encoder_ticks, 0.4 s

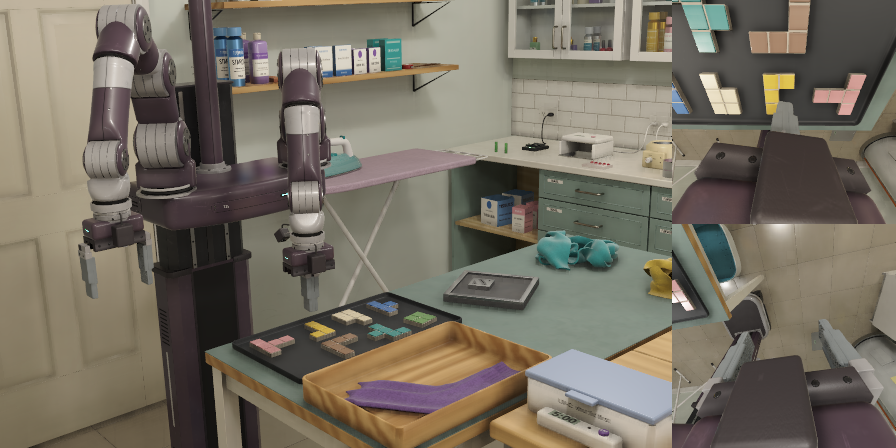R joints 43 19 25 104 0 32 -43, 323 -435 195, 0 0 -100, 0 -100 0, 94. L joints -37 42 28 89 0 21 26, 381 -56 71, 1 0 -100, -19 -98 0, 0. Torso joints 829. Base. Camera 1657 -1014 656, -75 61 -25, 64 77 -4
2537,2261,2336,3236,2048,2408,1559,94,1625,2524,2362,3059,2048,2288,2349,0,829,0,0,2048

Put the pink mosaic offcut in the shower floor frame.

2537,2261,2336,3236,2048,2408,1559,94,1538,2630,2313,2932,2046,2361,2522,53,829,0,0,2048
